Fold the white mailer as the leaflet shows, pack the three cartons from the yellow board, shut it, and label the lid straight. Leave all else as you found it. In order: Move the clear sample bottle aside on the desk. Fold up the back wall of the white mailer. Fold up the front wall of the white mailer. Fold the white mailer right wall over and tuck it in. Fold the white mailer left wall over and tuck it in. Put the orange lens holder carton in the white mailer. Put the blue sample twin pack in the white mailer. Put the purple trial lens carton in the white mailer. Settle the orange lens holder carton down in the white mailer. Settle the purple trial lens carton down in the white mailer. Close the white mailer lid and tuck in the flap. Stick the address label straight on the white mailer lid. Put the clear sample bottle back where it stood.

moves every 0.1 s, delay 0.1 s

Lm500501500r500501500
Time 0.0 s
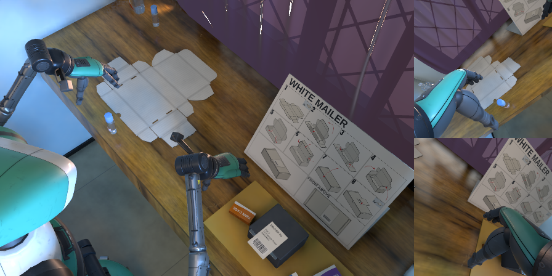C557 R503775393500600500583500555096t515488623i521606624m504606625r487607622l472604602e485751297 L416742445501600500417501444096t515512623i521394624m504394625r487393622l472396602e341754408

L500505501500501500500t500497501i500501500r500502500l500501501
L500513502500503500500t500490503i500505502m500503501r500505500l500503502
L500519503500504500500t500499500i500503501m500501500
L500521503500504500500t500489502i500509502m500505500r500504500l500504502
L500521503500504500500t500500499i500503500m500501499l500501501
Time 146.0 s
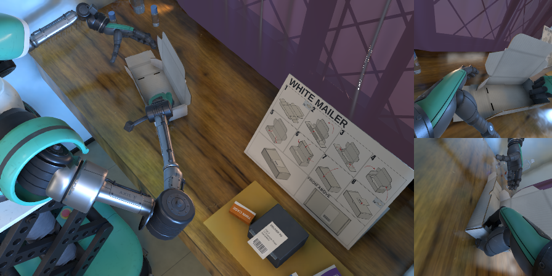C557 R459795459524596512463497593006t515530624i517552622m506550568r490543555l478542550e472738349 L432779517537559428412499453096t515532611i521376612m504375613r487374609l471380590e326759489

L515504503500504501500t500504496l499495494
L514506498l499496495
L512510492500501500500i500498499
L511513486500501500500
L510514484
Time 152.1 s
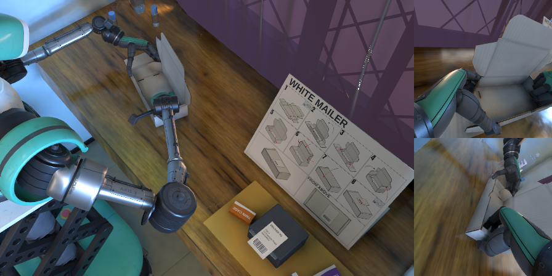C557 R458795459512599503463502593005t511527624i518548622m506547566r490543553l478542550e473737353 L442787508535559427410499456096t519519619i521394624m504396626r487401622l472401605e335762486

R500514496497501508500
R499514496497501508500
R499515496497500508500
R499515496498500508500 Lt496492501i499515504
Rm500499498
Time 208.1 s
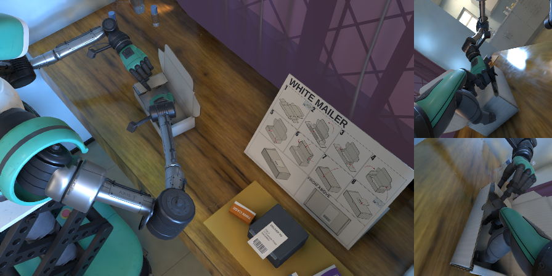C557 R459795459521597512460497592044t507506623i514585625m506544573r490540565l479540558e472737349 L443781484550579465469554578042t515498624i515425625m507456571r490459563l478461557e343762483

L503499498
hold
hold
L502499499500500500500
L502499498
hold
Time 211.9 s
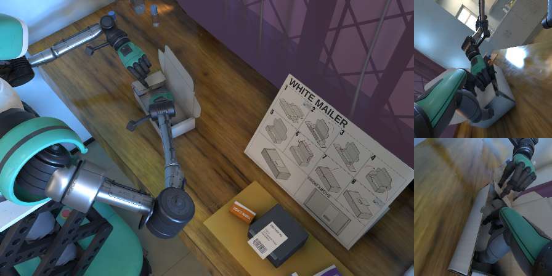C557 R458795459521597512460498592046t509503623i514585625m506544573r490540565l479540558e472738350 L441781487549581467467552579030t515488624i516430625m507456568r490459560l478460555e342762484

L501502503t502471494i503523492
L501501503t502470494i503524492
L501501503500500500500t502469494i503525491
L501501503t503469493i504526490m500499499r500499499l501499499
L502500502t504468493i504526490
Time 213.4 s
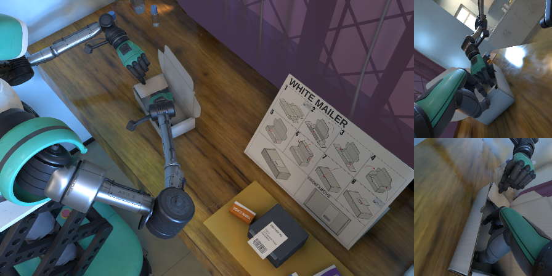C557 R458795459521597511460498592046t509503623i514586625m506544573r490540565l479540558e472738350 L440781489549581468467551579002t516468623i517446623m507455563r490457556l478458551e341761485

L503503501t500499500i500501500
L504503501501499502500m500500499r500499500l500499500
L504503500502499502500t500501499i500499499r500499499
L505502500502499502500i500498500
L505502500502499503500t500502500i500497500l500500499
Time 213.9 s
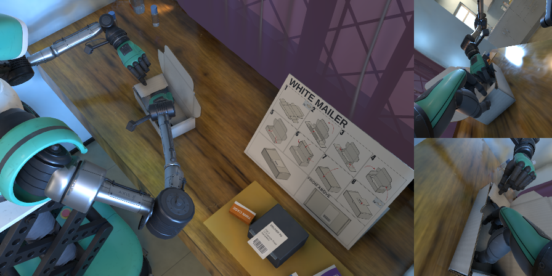C557 R458795459521597511460498592046t509504623i514586625m506544573r490540565l479540558e472738350 L441781488548582470466549580004t516470623i517445624m507455563r490457557l478458552e341761485

R503520497 L505502500502499503500t500503500i500497500
L505502500502499502500t499507501i499490501m500500502r500501502l500501501
Lt499509501i499485502l500500503
Lt499509501i498484501m500501507r500502506l500501504
Lt499507501i498487501m499500506r500501504l501503504
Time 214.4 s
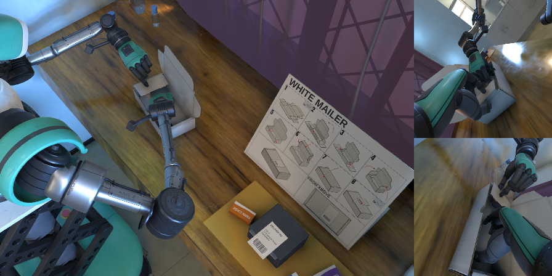C557 R458795459521597511460498592046t509504623i514586625m506544573r490540565l479540558e472738350 L442781488546585473463545581017t515477624i516435625m507455564r490458558l478459552e342761486

Li499497500m499500506l501502504
Lt500497500i500501500m500500505r500501505l501501504
Lt501487499i502510499m500501503r500501503l500500502
Lt502478496i503518497m500500499r499500500l500499499
Lt503469492i504527493m500500497r500500497
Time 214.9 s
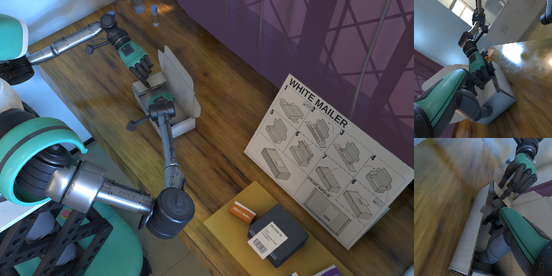C557 R458795459521597511460498592046t509504623i514586625m506544573r490540565l479540558e472738350 L442781488546585473463545581026t515482625i515425625m506456573r490460565l479461559e342761486

Li503527492m500500497r500500497l501499497
Lt502474493i502523494m500500497r500500497
Lt502478495i502519495m500500497r500500497l501499498
Lt500504501i499494501m500500503r500500502l500501502
Lt499512502i498482504m500499504l500501502
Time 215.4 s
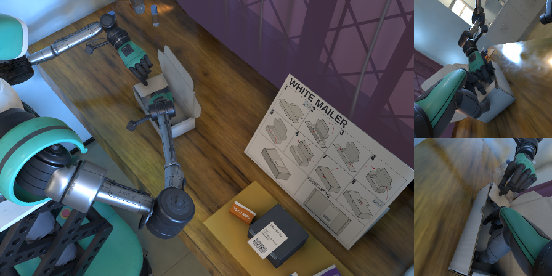C557 R458795459521597511460498592046t509503623i514586625m506544573r490540565l479540558e472738350 L442782488546585474462545581004t515469623i517444621m506456568r490460561l479460555e342761486

Lt499513502i498481504
L502502501501500501500t500506501i500497501m500500502r500500502l500500502
L502503502502500502500t500499500i500501500m500501502r500500503l500500503
L502503503503500502500t501490499i501508499m500501501r500500502l500500502
L503503502503499502500t501484497i501511498m500500497r500499498l500500498
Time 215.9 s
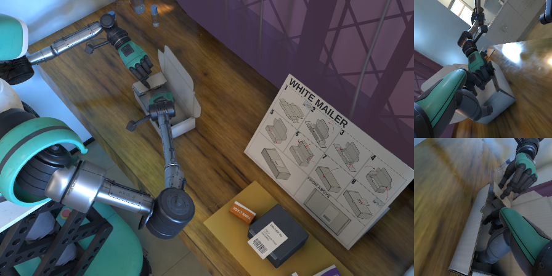C557 R458795459521597511460498592046t509504623i514586625m506544573r490540565l479540558e472738350 L442781488545586475462544582025t515482625i515426626m506456573r490460565l479461558e342761486

L503502501503499502500t501485497m500500497r500500497l501500497
L503502500503499503500t500491498i500505499m500500497r500500497
L503502500504499503500t500496500m500500497r500500497l501499498
L504502500504498503500t500498500i500499500m500500497l500500498
L504503500504498503500t500499500m500500497r500499497l500500498
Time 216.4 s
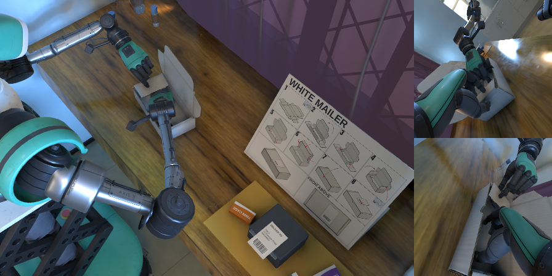C557 R458795459521597511460498592046t509504623i514586625m506544573r490540565l479540558e472738350 L442782488542589481460537584009t515470623i516435624m506457570r490460562l479460556e341760487

L504504500505498504500m500499498l500500499
L504504499505499504500t500499500m500499500r499499499
L504504499505498504500t500500501i500498500m500500501r499500501
L504504499505498503500i499498501m500500502l500500501
Lt501500500m500500502r500500502l500500502
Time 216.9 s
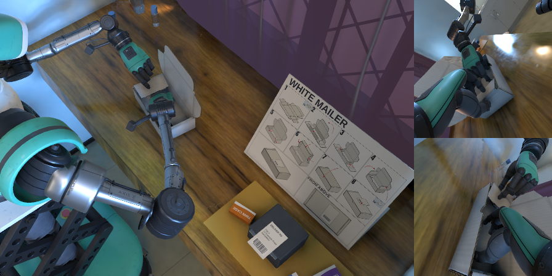C557 R458795459521597511460498592046t509504623i514586625m506544573r490540565l479540558e472738350 L442783488537592490455527585012t515472624i516433624m507456567r490459560l479460554e341759488

Li499499501m500500503r500500502
Lt500500499i500499500r500500502l501500502
Lm500500502r500500502
hold
Lm500500501l500501501
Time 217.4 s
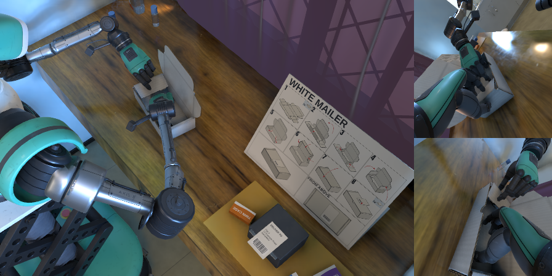C557 R458795459521597511460498592046t509504623i514586625m506544573r490540565l479540558e472738350 L443783488536593493454524585015t515473624i515430625m507456571r490459563l479460557e341759488

L503503501502500502500t500497500i500504500
L503506501507498505500t500494499i501507499m500500499r500500499l500500499
L504510500511496508500m500500498r500500498l500499498
L504513500512495509500t501494499m500500497r500500497
L504514500510496507500m500500497r500500497l501499498
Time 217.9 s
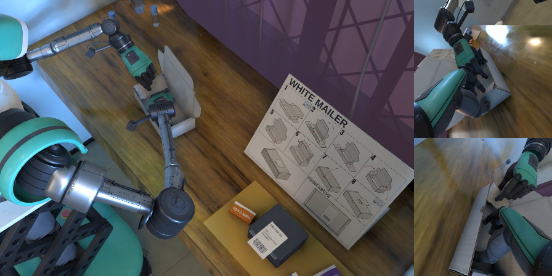C557 R458795459521597511460498592046t509504623i514586625m506544573r490540565l479540558e472738350 L443785488529595505449511585010t514471624i516435625m507456570r490459562l478460556e341758488

L503515501506498504500t501496500i499500500m500500497l501499498
L503515501503499503500t501498500i500498500r500499499
Lt501499500m499500500
L502505501t501492498i501507499m500500502r500500501l500501501
L501504502498501499500t501488497i501510498
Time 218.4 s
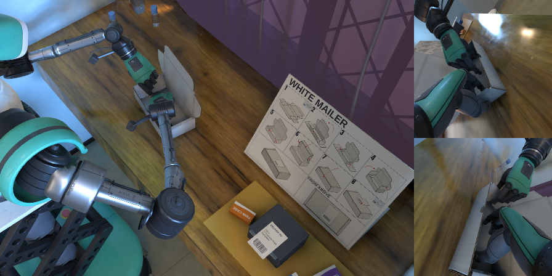C557 R458795459521597511460498592046t509504623i514586625m506544573r490540565l479540558e472738350 L443790488523596514446501584010t515471624i516434624m506456566r490458560l479459554e342758489

L500503503497502499500t501487496i501511497
L500503504497502499500t502485496i502512497
L500503504497501499500t502484495i502513496
L499503505497501498500t502483495i502514496
L499503505497501499500t502482494i502515495
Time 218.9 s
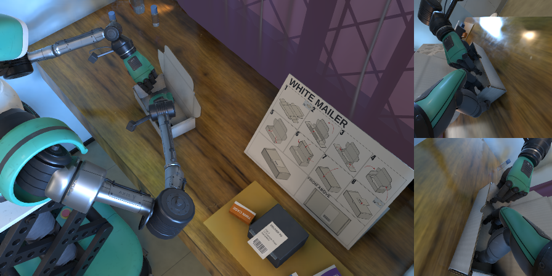C557 R458795459521597511460498592046t509504623i514587625m506544573r490540565l479540558e472738350 L443790488526596510448505585008t515469624i516437625m507455568r490459561l479460555e342758488

L498502506496501499500t502481494i502516495m500501500
L498502506496501499500t502479493i502517494l500500499
L498502507496501498500t503478493i503518494r500500499
L498502508497501498500t503477492i504520493
L497502508496501498500t503476491i504521492m500502499
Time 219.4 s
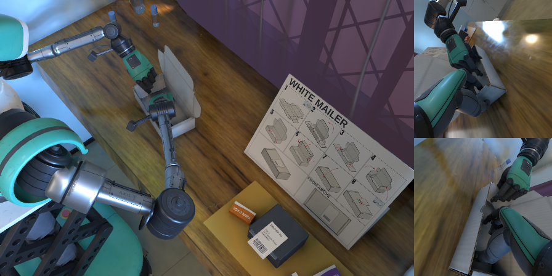C557 R458795459521597511460498592046t509505623i514587625m506544573r490540565l479540558e472738350 L443789488529595505451510586007t515468624i516437625m507454569r490459560l478460555e341759488

L497502507496501499500t502475491i503523491r500499499
Lt502477491i503526489m500501499l501499499
Lt503476490i505528488
L499502505t503475489i505529487
Li506530487
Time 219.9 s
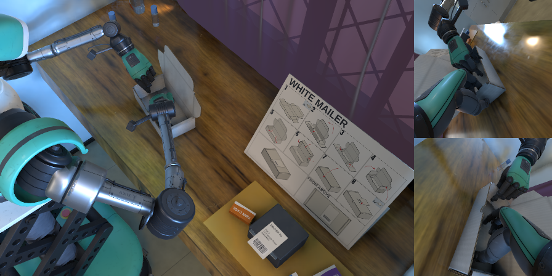C557 R458795459521597511460498592046t509504623i514587625m506544573r490540565l479540558e472738350 L442789489530595502452514587003t515464624i515436625m507455566r490458559l479459554e341759488

Lt504474488i506531486
Lt504473488i505532485m500501500r499500499
hold
L499501505498501499500t504471487i506534484l500500499
L499501506495501497500t504471486i506535483m500501499
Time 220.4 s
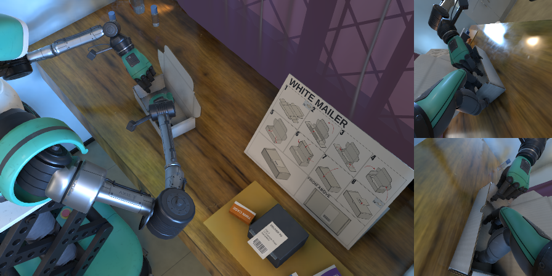C557 R458795459521597511460498592046t509504623i514587625m506544573r490540565l479540558e472738350 L442789489531595502452514587003t515464623i516436625m507455565r490458559l479459553e341759488

L498501506493502496500t504470485i506536481
L498501506493502496500
L499501506494502496500t505469484i507538479r500499499
L499501506493502496500
L498501506493502496500t505468483i507539478l500499499
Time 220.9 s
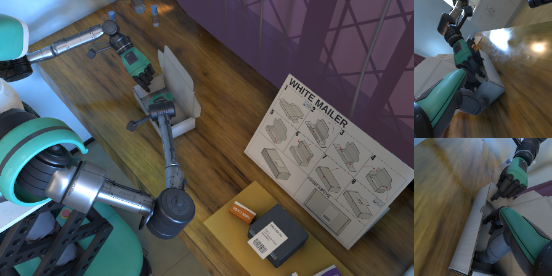C557 R458795459521597511460498592046t509504623i514587625m506544573r490540565l479540558e472738350 L442789490537593492456525586002t515463623i516436626m507455564r490458558l478459553e341760487

L499500506493502497500t505467483i508540477m500500499r500500499
L499500505495501498500t505466482i508541476
Lt505466481i508542475
Lt506465480i509543474r500499499
hold
hold
